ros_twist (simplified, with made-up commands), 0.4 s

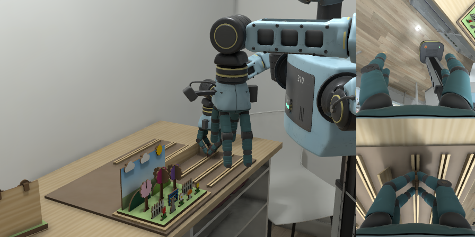R 260 -452 41, 0 0 -100, -79 62 0, 0, tips 19 -6 131, 19 8 131, -19 8 131, -19 -6 130. L 363 304 335, 0 0 -100, 0 -100 0, 112, tips 19 66 131, 19 -66 131, -19 -66 131, -19 66 131. Base. Camera 569 1188 676, -11 -95 -30, -99 12 -1

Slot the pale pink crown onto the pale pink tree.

right_twist: {linear: {x: 0.002, y: 0.004, z: 0.064}, angular: {x: 0.00, y: 0.00, z: 0.00}}
right_gripper: {position: 0.000}
right_thumb: {thumb_x: 0.000, thumb_y: 0.008, thumb_z: -0.009}
right_index: {index_x: 0.000, index_y: -0.011, index_z: -0.014}
right_middle: {middle_x: 0.000, middle_y: -0.012, middle_z: -0.015}
right_ring: {ring_x: 0.000, ring_y: 0.010, ring_z: -0.011}
left_twist: {linear: {x: 0.000, y: 0.000, z: 0.000}, angular: {x: 0.00, y: 0.00, z: 0.00}}
left_gripper: {position: 0.112}
left_thumb: {thumb_x: 0.000, thumb_y: 0.000, thumb_z: 0.000}
left_index: {index_x: 0.000, index_y: 0.000, index_z: 0.000}
left_middle: {middle_x: 0.000, middle_y: 0.000, middle_z: 0.000}
left_ring: {ring_x: 0.000, ring_y: 0.000, ring_z: 0.000}
cmd_vel: {linear: {x: 0.000, y: 0.000}, angular: {z: 0.000}}
